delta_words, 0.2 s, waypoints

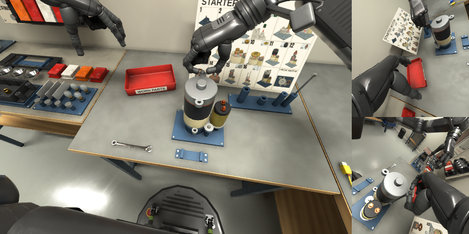R 61 248 294, -12 99 -1, -99 -12 -4, 8, tips 17 31 106, 19 62 108, 6 44 66, -10 41 58, -22 41 53. L -203 201 359, 1 100 0, -91 1 -42, 94, tips 15 8 124, 24 -101 125, 6 -102 125, -10 -41 66, -21 -39 59. Base. Camera 1265, -2 84 54, 100 3 0

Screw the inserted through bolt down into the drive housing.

R left 2 near 2 ccw 27 close 1t501501500i500500500m500499507r500500505l501498503 L left 1t500500500i500501500m500500500r500500500l500500500 B500500500
